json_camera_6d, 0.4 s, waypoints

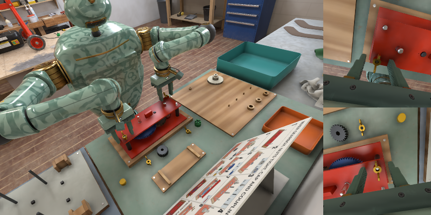R -141 107 633, 12 74 66, -77 49 -41, 50. L 21 -58 788, 12 74 66, -77 49 -41, 50. Base. Camera 585, -12 -74 -66
{"right": {"position": [-0.141, 0.107, 0.633], "rotation": [0.632, 0.457, -0.626, -0.765, 0.495, -0.411], "gripper": 0.050}, "left": {"position": [0.021, -0.058, 0.788], "rotation": [0.628, 0.461, -0.627, -0.769, 0.493, -0.408], "gripper": 0.050}, "base": [0.000, 0.000, 0.000]}

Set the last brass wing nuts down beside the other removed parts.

{"right": {"position": [-0.141, 0.106, 0.633], "rotation": [0.632, 0.457, -0.626, -0.766, 0.495, -0.411], "gripper": 0.004}, "left": {"position": [0.021, -0.057, 0.788], "rotation": [0.629, 0.461, -0.626, -0.768, 0.493, -0.408], "gripper": 0.010}, "base": [0.000, 0.000, 0.000]}
